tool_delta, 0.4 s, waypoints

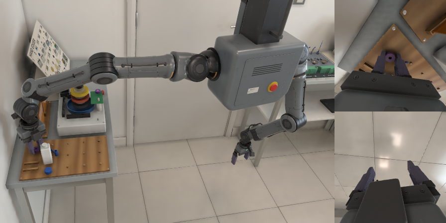R 574 1399 1374, 0 100 0, 87 0 49, 94. L -467 953 932, 1 100 0, 70 0 72, 28. Base. Camera 1777, 5 61 79, 100 -8 0

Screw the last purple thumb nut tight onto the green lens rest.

R500500500 L501501489500500498473 B500500500
